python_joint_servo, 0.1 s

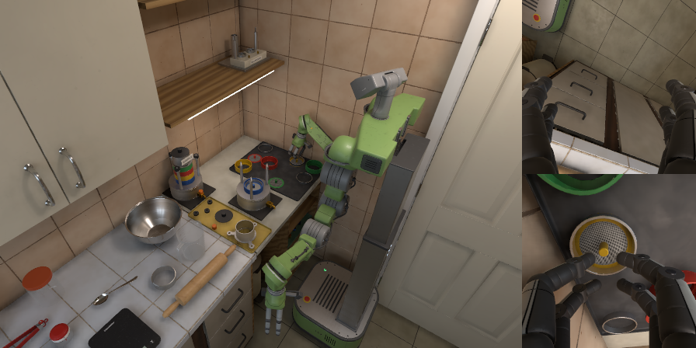R joints 14 -15 71 57 136 129 38, 526 -296 62, 18 0 -98, 14 99 2, 24, tips 18 -23 146, 18 17 146, -18 17 146, -18 -18 146. L joints 90 -6 71 52 110 160 -44, 77 638 100, 0 0 -100, -45 89 0, 126, tips 18 74 147, 18 -74 147, -18 -74 147, -18 74 147. Torso joints 755. Base. Camera -210 1144 1221, 44 -64 -63, -82 -57 0
right.servo_j([0.243, -0.257, 1.235, 0.993, 2.377, 2.253, 0.670])
right.gripper.move(0.024)
right.move_thumb(0.018, -0.023, 0.146)
right.move_index(0.018, 0.017, 0.146)
right.move_middle(-0.018, 0.017, 0.146)
right.move_ring(-0.018, -0.018, 0.146)
left.servo_j([1.578, -0.101, 1.241, 0.900, 1.913, 2.787, -0.763])
left.gripper.move(0.126)
left.move_thumb(0.018, 0.074, 0.147)
left.move_index(0.018, -0.074, 0.147)
left.move_middle(-0.018, -0.074, 0.147)
left.move_ring(-0.018, 0.074, 0.147)
torso.move(0.755)
base.move(0.000, 0.000, 0.000)

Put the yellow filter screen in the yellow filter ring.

right.servo_j([0.249, -0.267, 1.241, 1.004, 2.396, 2.229, 0.601])
right.gripper.move(0.013)
right.move_thumb(0.018, -0.015, 0.144)
right.move_index(0.018, 0.009, 0.143)
right.move_middle(-0.018, 0.008, 0.143)
right.move_ring(-0.018, -0.009, 0.143)
